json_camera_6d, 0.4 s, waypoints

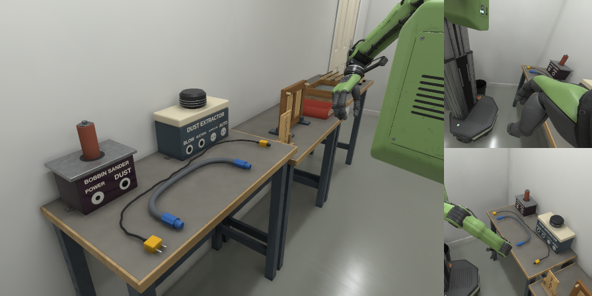R 431 -113 964, 14 98 12, -87 18 -46, 50, tips 15 14 124, 23 80 125, 6 80 125, -10 40 66. Base. Camera 556, -1 -90 -43
{"arm": {"position": [0.431, -0.113, 0.964], "rotation": [0.473, 0.041, -0.880, -0.871, 0.175, -0.460], "gripper": 0.050, "thumb": [0.015, 0.014, 0.124], "index": [0.023, 0.080, 0.125], "middle": [0.006, 0.080, 0.125], "ring": [-0.010, 0.040, 0.066]}, "base": [0.000, 0.000, 0.000]}

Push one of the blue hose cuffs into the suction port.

{"arm": {"position": [0.426, -0.113, 0.967], "rotation": [0.476, 0.030, -0.879, -0.867, 0.183, -0.464], "gripper": 0.051, "thumb": [0.015, 0.014, 0.124], "index": [0.023, 0.080, 0.125], "middle": [0.006, 0.080, 0.125], "ring": [-0.010, 0.040, 0.066]}, "base": [0.086, 0.008, 0.195]}
